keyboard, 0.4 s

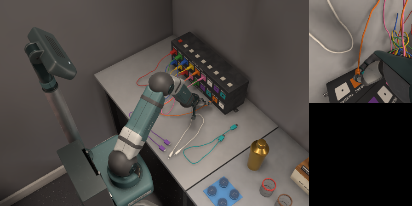R 205 1443 1128, 87 46 20, -46 56 69, 3, tips 16 35 124, 16 59 126, 7 45 63. Base. Camera 1497, -5 78 62, 100 6 0

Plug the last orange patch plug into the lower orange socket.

> d2 w2 x3
